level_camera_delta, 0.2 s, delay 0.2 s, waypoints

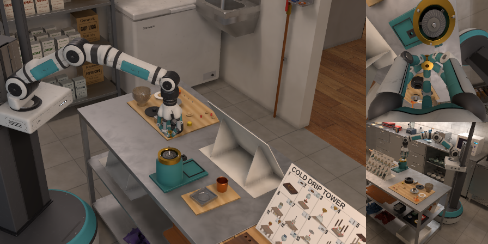R -45 1155 1711, 0 100 0, -73 0 68, 20, tips 0 -17 146, 17 -6 146, 10 15 147, -10 15 146, -17 -6 146. Base. Camera 2146, 1 54 84, 100 -1 0

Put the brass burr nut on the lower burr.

R498511427500488500486t500523485i471511478m483472476r517474479l529510478 B501500500
